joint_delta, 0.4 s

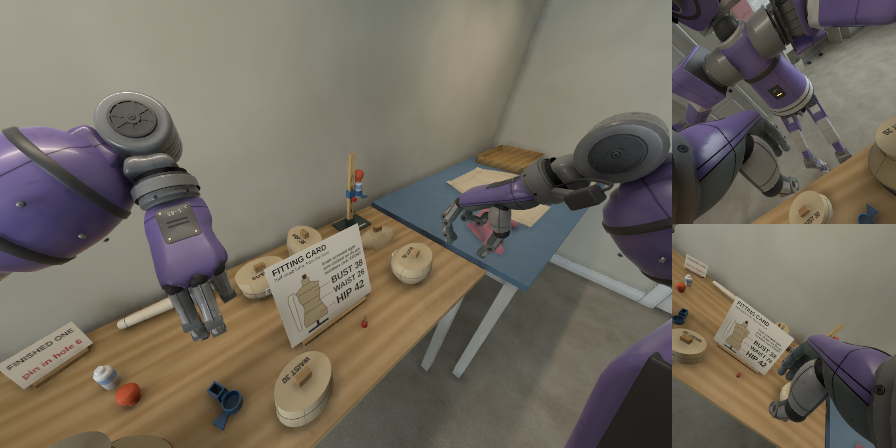R joints 7 66 43 124 84 -89 1, 367 -381 366, 0 0 -100, 94 33 0, 40, tips 15 19 124, 24 74 125, 7 75 125, -10 40 66. L joints 100 23 -64 90 123 -115 -85, 380 51 380, -4 -1 -100, 97 25 -4, 40, tips 15 -19 125, 24 -74 125, 7 -74 125, -10 -41 66. Torso joints 477. Base. Camera 144 -32 644, 76 -31 -57, -38 -93 0

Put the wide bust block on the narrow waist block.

R500499501500500499499500t500500500i500500500m500500500r500500500 L500500500500500500501499t500500500m500500500r500500500 B518433499
